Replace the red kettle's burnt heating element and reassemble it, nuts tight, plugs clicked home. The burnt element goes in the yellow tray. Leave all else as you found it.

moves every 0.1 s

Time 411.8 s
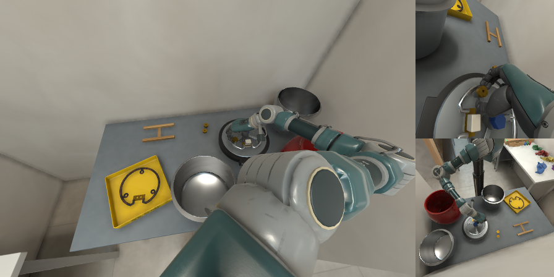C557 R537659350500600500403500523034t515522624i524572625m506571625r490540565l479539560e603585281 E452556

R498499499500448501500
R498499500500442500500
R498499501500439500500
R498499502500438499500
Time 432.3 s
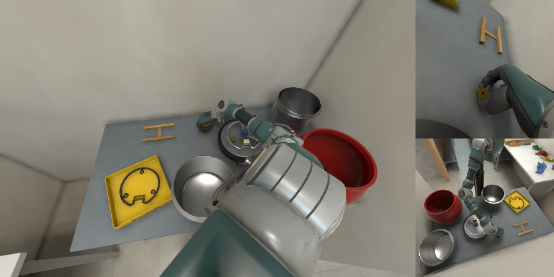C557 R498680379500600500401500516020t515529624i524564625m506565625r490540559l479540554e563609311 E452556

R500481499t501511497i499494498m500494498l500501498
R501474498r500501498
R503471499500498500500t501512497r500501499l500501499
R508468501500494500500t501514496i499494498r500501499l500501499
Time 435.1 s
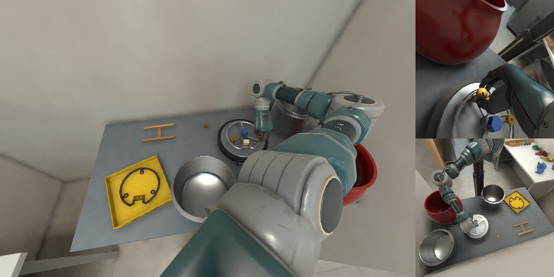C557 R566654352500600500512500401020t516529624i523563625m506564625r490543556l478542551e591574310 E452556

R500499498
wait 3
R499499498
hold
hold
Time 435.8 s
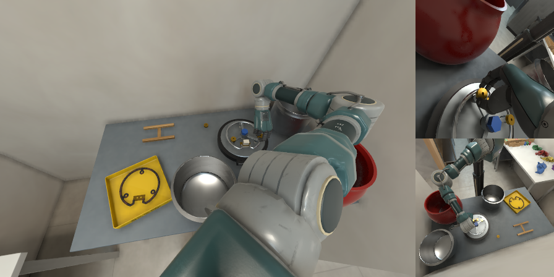C557 R566654352500600500512500401020t516529624i523563625m506564625r490543556l478542551e591574310 E452556

R499500498
R497503498
R495506499e495497508
R495507500t500513496m500495498
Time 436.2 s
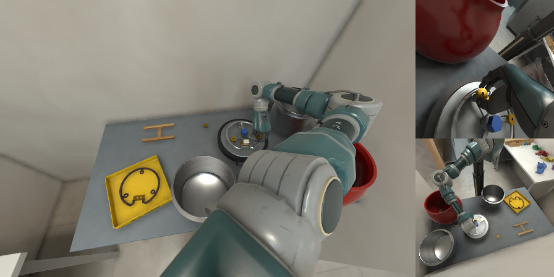C557 R565656352500600500512500401020t516529624i523563625m506564625r490543556l478542551e591574311 E452556

R497507500
R499507499
R499506499
R500504498
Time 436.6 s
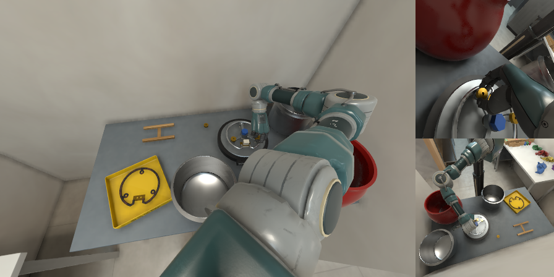C557 R564658352500600500512500401020t515529624i523563625m506564625r490543556l478542551e589574313 E452556

hold
hold
R499501498500510500500t501519494i499491497m500492497
R499502498500522500500t502520494i499490497
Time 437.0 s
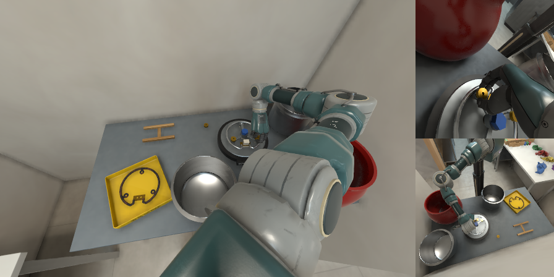C557 R564658352500600500503500400019t514529624i523563625m506564625r490543556l478542551e589574312 E452556

R499502497500538501500m500491497
R499502497501551501500e512519475
R500502497500558501500
R500502497500560500500
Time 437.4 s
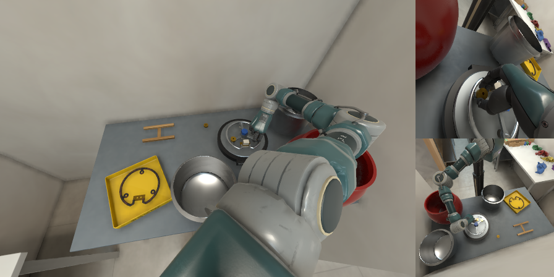C557 R564659352500600500438500421019t514529624i524562625m507564625r490543556l478542551e594581303 E452556

R501503497500561500500e517522453
R501503496500561500500
R501503496500560501500e510526443
R502503497500560500500t504521493e504529439
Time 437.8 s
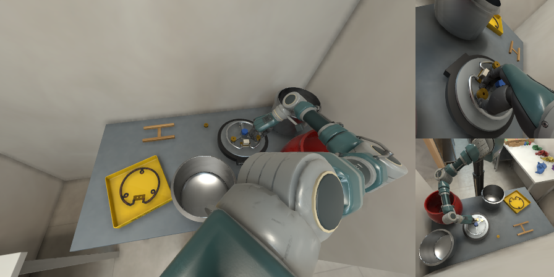C557 R564658352500600500400500493019t512529624i524562625m507564625r490543556l478542551e600590283 E452556

R502503497500561500500e496532438
R502503496499561500500e490530441
R502503496500559500500t506519494e483532446
R502504497500558500500e475535452
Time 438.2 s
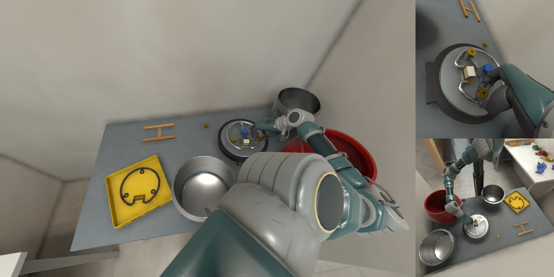C557 R565658352500600501427500569019t513531623i524563625m507566625r490543556l478542551e597602260 E452556

R502504496500558500500e467538460
R502503496499558500500i498488496m499488496e458541470
R501503496499557499500e448545481
R501503496499557499500e445542493
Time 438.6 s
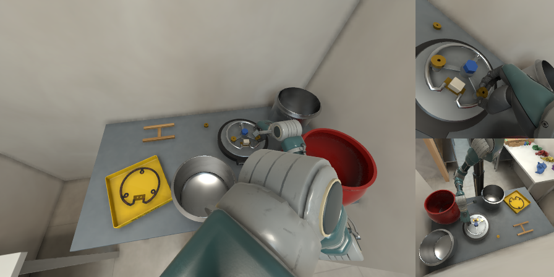C557 R565658352499600501498499600019t516531624i524564625m506566625r490543556l478542551e581618247 E452556

R501503496499557499500e449535504
R501503496498559500500e467522517
R501503496498561500500e475517528
R501503496499561499500t501517495e476515537
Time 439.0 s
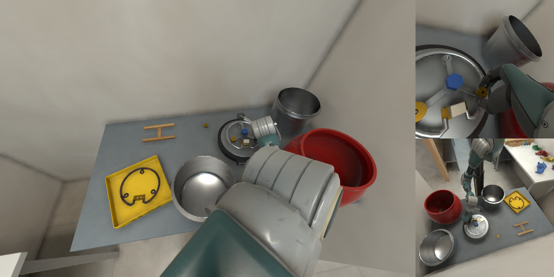C557 R565658352499600501571500570019t518531624i524565625m506565625r490543556l478542551e566629253 E452556

R501502495499547499500e477512532
R501502495499524499500
Rt499518494m500491497
hold
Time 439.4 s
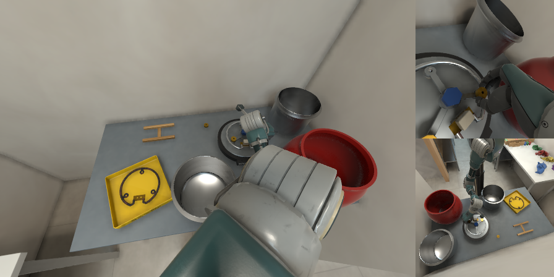C557 R565658352500600501589499546019t518530624i524564625m507564625r490543556l478542551e560632261 E452556

Rt498517494
R501502497t499508498i499494499m499496499
R500501498499499500500t500499500i499500500m499500500
R500501499499494500500i500501500m500501500
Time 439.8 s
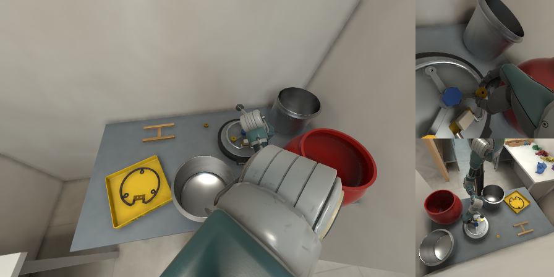C557 R564658352500600501588499547022t518529624i524565626m506565625r490543556l478542551e560632261 E452556

R500501498499485500500t500499500i500502500m500502500
R500501498500471500500t500498500i500502500m500502500
R501500498500456500500t500497500i500503500m500503500e546474473
R502500499500446500500t498495500i500505500m500505500r500498503l500499501
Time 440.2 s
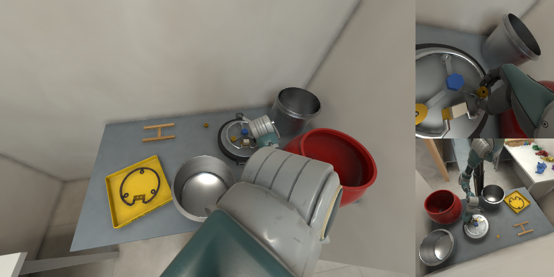C557 R565659352500600499558500582027t518526624i524569626m506568625r490543556l478542551e570627254 E452556

R502499499500443500500m500504500r500498506l501498505
R501499499501443501500t498497500i500502500m500502500r500499505l500498504
R500499500501444501500t498498500r500500503l501499506
R500498501501448501500i500499500r500500502
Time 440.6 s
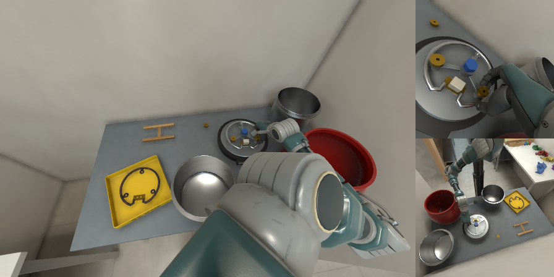C557 R565659352501600500482501598034t516523624i524572626m506571625r490541562l479540557e594605251 E452556

R500498501501455501500r500500502l501499504
R500499500500460501500r500500502l500500502
R499500501500461500500r500500502l500500501e508484524
R499499502501460500500r500500502e491518517
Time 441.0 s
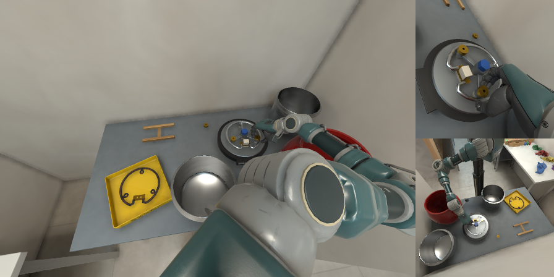C557 R565659352501600500431501573034t515522624i524571626m506571625r490541564l479539560e605586261 E452556

R497498501501459501500e481536516
R498498500500454501500r500500501e482529528
R498499500500448500500
R498499501500443499500
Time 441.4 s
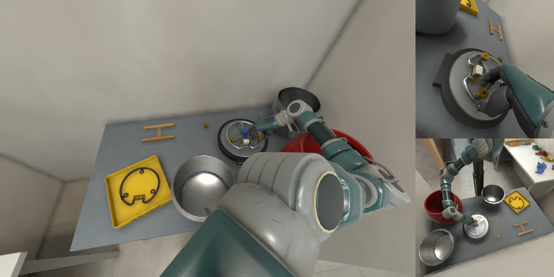C557 R565659352500600500401500514034t515522624i524571626m506571625r490541565l479539560e599596271 E452556

R498499501500442499500
R498499501500442499500
R499499500500442499500e488476556
R499499500500442499500
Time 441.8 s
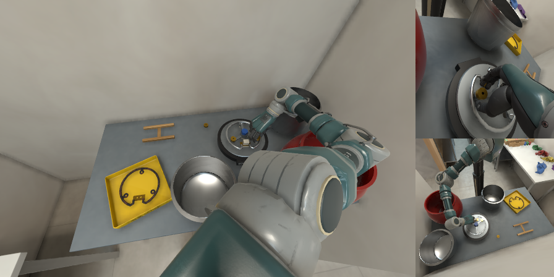C557 R564659352500600500422500437034t515522624i524571626m506571625r490541565l479539560e596589292 E452556

R499499500500443499500t500501500i500498500m500499500e484474548
R498498500500443499500t500505500i500494500m500495500
R499498500500443499500
R499499499500459500500t500504500i500494500m500495500
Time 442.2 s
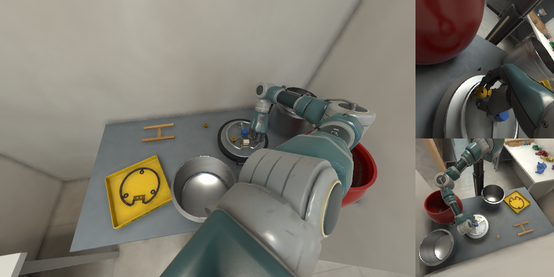C557 R564659353500600500481500402027t515526624i524567626m506567625r490541565l479539560e590580308 E452556

R500499499t500504500i499499499m500495500
R501499499500504500500i499498499
R501500499500516500500t500501500i499497499m500499500
R500500498500531500500t500504499i500493499m500497498e506510487
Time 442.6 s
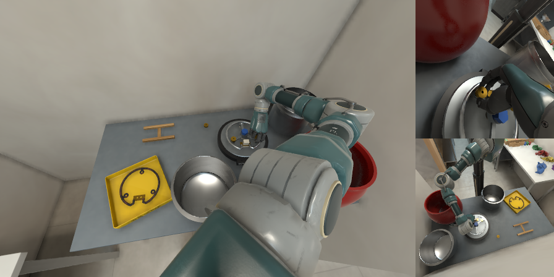C557 R564659353500600500483500401022t515529624i524567626m506565626r490541565l479539560e590579310 E452556

R500500498500546500500t501512496i499490498m500493497r500500497l500500497
R501500498500555501500t502518494i498488497m499490496l501500497
R501500498501558501500t502513496i498492498m499494498r500500497e516519460
R501500497500558500500r500500497l501501498
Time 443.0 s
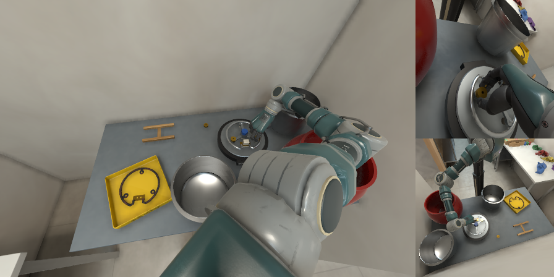C557 R564659353500600500419500441019t514530624i524565625m506563625r490541562l479539557e595586297 E452556

R500500497500557500500t503514496i499492498m500494498l500500498
R500500497500557500500t504517495i499491497m500493497r500500497l500500498
R500500497500557500500t504519494i499490497m500492497r499500497l500500498
R500501497500557500500t504520494l500501498e499524443
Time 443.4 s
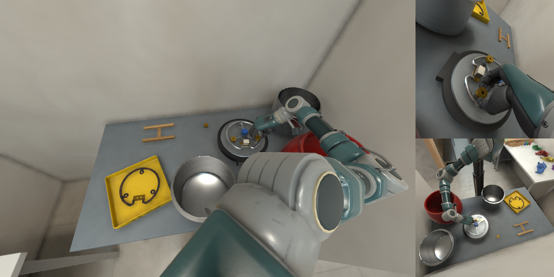C557 R565659353500600500401500517019t514530624i524564625m506563625r490540559l479540554e599594276 E452556

R500501496500557500500r500501498l500501498
R499501496500557500500r500501498l500501498e487527449
R499501497500556499500e478532455
R498501497500555499500t505517494i498488496r500501499l500501499e469537463
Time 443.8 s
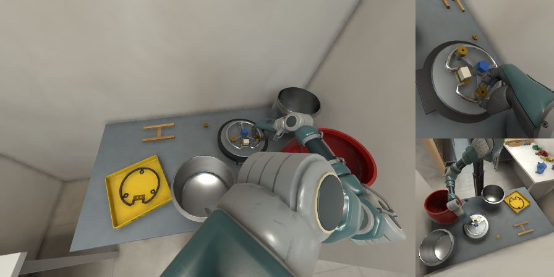C557 R565658352500600500443500583018t514531624i524565626m506564625r490541557l478541552e595604256 E452556

R498501497500554499500
R497501498500554500500e451545482
R497501498500555499500i498487496m500491496r499501499
R497501499499556499500e451537506
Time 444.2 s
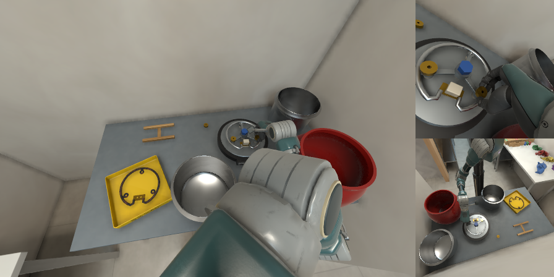C557 R565658352499600501517500599018t516531624i524566626m506563625r490542556l478542551e576621247 E452556

R497501499499557499500e465525518
R497500499499557499500e474518529
R497500500499558499500e465520538
R497499500499548499500
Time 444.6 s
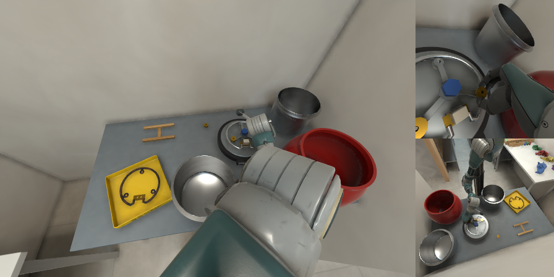C557 R565659352499600501582501557018t516530624i524565625m506562624r489543556l478542551e563630257 E452556

R497499500499527499500t502519494m500494498
hold
hold
Rt503516495i498489497m500494498
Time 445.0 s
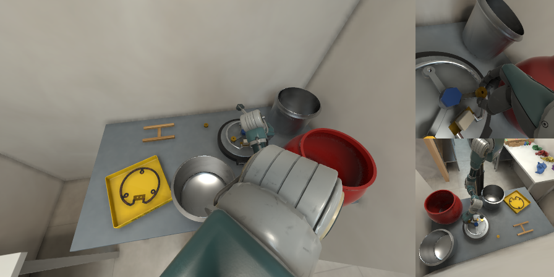C557 R564659352500600500590500545019t515530624i524565625m506563625r489543556l478542551e556633262 E452556

Rt502512497i498491498m500496499
hold
R498500500
R498500501
Rt503515496i498490497m500495498
Rt503517494i498489496m500494497
Rt503519494i498488496m500493497
Rt503515495i499490497m500494498
R498500500500499500500t501506498i500496499m500498499
R498500500500497500500t500499500i500501500m500501500
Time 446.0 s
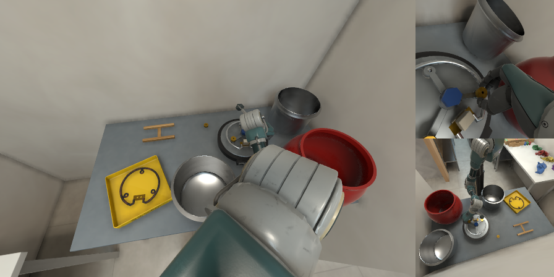C557 R564659353500600500589500545019t515530624i523565625m506563625r489543556l478542551e556633262 E452556

R498500500501490500500t500499500i500501500m500501500
R499500500501481500500t500498500i500502500m500502500
R500500500500466500500t501498500i500502500m500502500e536484478
R500500500500452500500t501495500i500505500m500506500r500500501l500500501
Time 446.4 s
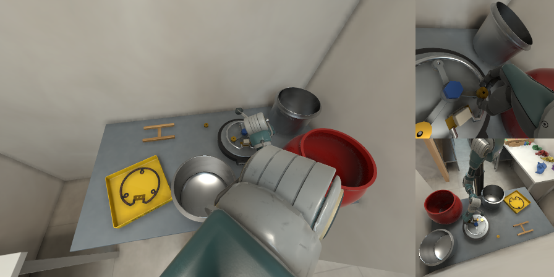C557 R564659353500600500579500561024t514528624i524567626m506566625r489543556l478542551e564630257 E452556

R501500499500444500500m500506500r500500503l501498503e561460474
R501499499501443500500t500496501r500499504l500499503
R501499499501444501500r500498507l501498505
R500499500501445501500m501500500r500500504l500500503
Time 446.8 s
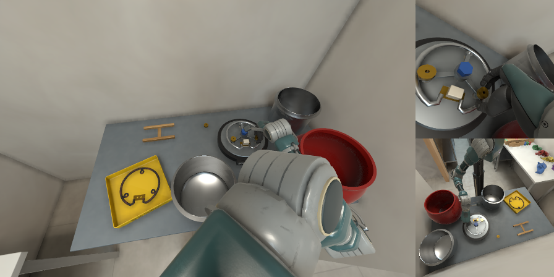C557 R564659353500600500505500600035t515522625i524572626m506572625r490541560l478540555e588612250 E452556

R500499500501449501500i500499500m500499500r500501503l500500503
R500499501500454500500r500500502l500500502
R500499501500457500500r500500502e521463531
R499499501500457500500e502497524
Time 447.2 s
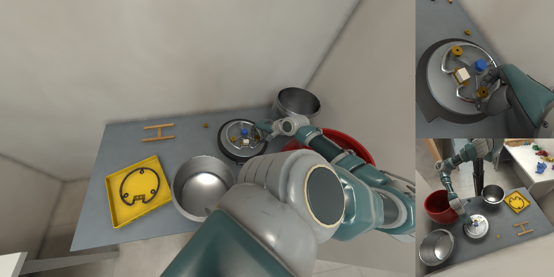C557 R565659352501600499442501581034t515522625i524571626m506571625r490541564l478540558e604589260 E452556

R498498501501457501500r500499501l501500501e487524519
R497498500501454501500e483527527
R497499500500449500500r500499501
R498499501500444500500l500499500
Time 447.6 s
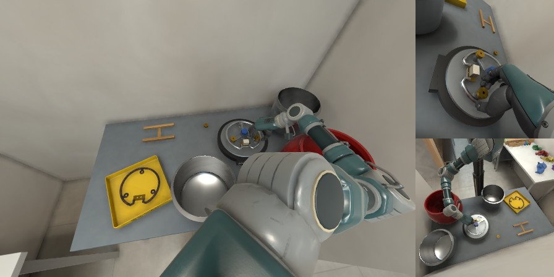C557 R564659353500600500405500530034t515522625i524571626m506571625r490540565l479540559e599596270 E452556

R499499501500442500500
R498499501500442500500
R498499500500442499500
R498499500500442498500e487472555
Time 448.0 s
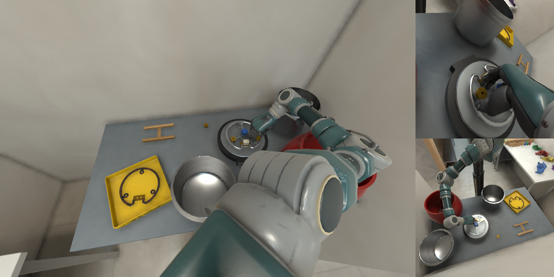C557 R564659353499600501413499451034t515522625i524571626m506571625r490540566l478539559e596590291 E452556

R499499500500443499500
R499498500500443499500t500507500i500494500m500495500
R499498500500443499500
R499498500500453499500t500506500i500494500m500495500e487481526
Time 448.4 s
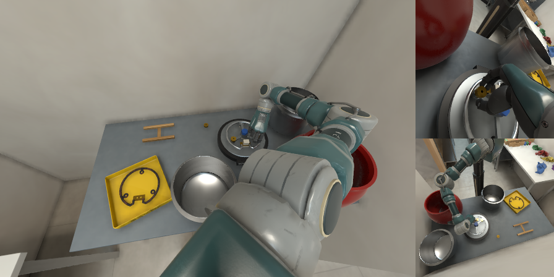C557 R563659353500600500466500406028t515526625i524568626m506568625r490540566l478539559e591580308 E452556

R500499499500476500500t500504500i500499500m500495500
R501500499500498500500t500505498i500494498m500499499
R501500499500513500500t501511496i499491497m500496498r500500498l501501498
R500500499501526500500t502517494i498488497m500493497r500500497
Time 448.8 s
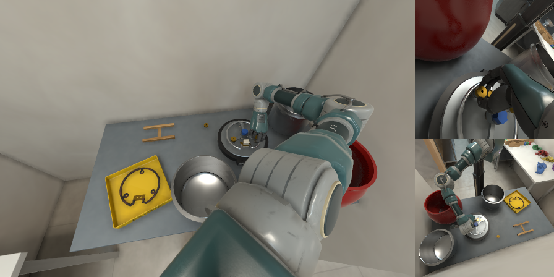C557 R564659353500600500490500400020t514532624i524568626m506564625r490540565l478539559e590578311 E452556

R500500499501542501500t503518494i498487497m500492497l501501497
R501500498501553501500i498486496r500500497e514518470
R501500497500558501500t503518494m500492497r500500497l501500498
R501500497500558500500m500493497l500500498
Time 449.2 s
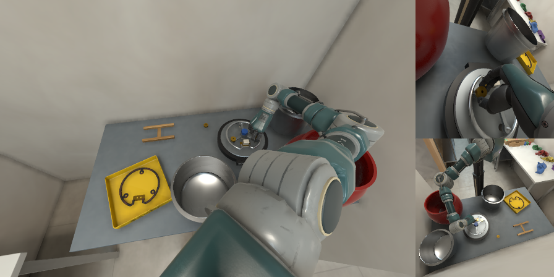C557 R564659353500600500431500428017t513532624i524566625m506563624r490540561l479540556e594585299 E452556

R500500497500558500500t505519494i498488497r500500497l500500498e515519452
R500500497500558500500
R500500497500558500500i498489497r500501497l500501498
R500501497500558500500e500527442
